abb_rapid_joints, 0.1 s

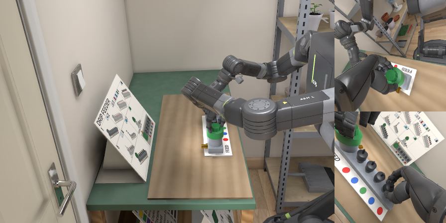R joints 17 48 -15 123 44 -79 19, 427 -260 82, 0 0 -100, 96 29 0, 23, tips 15 26 124, 24 63 126, 6 65 125, -10 43 56, -22 42 51. L joints 85 10 -89 68 120 -79 -79, 435 -55 125, 0 1 -100, 69 73 1, 48, tips 15 -15 125, 23 -78 126, 6 -78 125, -10 -42 59, -22 -41 53. Torso joints 298. Base. Camera 566 1095 843, 4 -87 -49, -100 -1 -7
T_ROB_R: MoveAbsJ [17.0,47.7,-15.4,123.2,43.6,-78.8,18.9], vmax, fine, tool0;
T_ROB_R: g_MoveTo 22.5;
T_ROB_R: Set_thumb [14.9,26.5,123.9];
T_ROB_R: Set_index [23.6,63.2,125.7];
T_ROB_R: Set_middle [6.3,64.8,125.0];
T_ROB_R: Set_ring [-10.2,43.0,56.2];
T_ROB_R: Set_little [-21.8,41.8,50.6];
T_ROB_L: MoveAbsJ [85.2,9.6,-89.3,68.5,119.8,-78.8,-78.9], vmax, fine, tool0;
T_ROB_L: g_MoveTo 48.2;
T_ROB_L: Set_thumb [15.0,-14.6,124.5];
T_ROB_L: Set_index [23.4,-77.6,125.6];
T_ROB_L: Set_middle [6.1,-77.8,125.0];
T_ROB_L: Set_ring [-10.3,-41.7,58.7];
T_ROB_L: Set_little [-22.3,-41.0,53.4];
Set_torso [298.3];
Set_base [0.0,0.0,0.0];

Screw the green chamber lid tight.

T_ROB_R: MoveAbsJ [17.1,47.8,-15.3,123.1,43.9,-78.9,18.7], vmax, fine, tool0;
T_ROB_R: g_MoveTo 7.6;
T_ROB_R: Set_thumb [15.5,53.6,114.0];
T_ROB_R: Set_index [21.3,47.7,119.9];
T_ROB_R: Set_middle [6.0,52.2,119.4];
T_ROB_R: Set_ring [-10.6,42.5,55.8];
T_ROB_R: Set_little [-21.4,41.8,50.5];
T_ROB_L: MoveAbsJ [87.0,18.4,-92.9,84.1,112.6,-58.0,-48.9], vmax, fine, tool0;
T_ROB_L: g_MoveTo 55.8;
T_ROB_L: Set_thumb [15.2,-13.6,124.5];
T_ROB_L: Set_index [23.4,-83.6,124.6];
T_ROB_L: Set_middle [6.1,-84.1,125.1];
T_ROB_L: Set_ring [-10.4,-40.7,63.2];
T_ROB_L: Set_little [-21.6,-40.5,55.3];
Set_base [0.0,0.1,0.0];
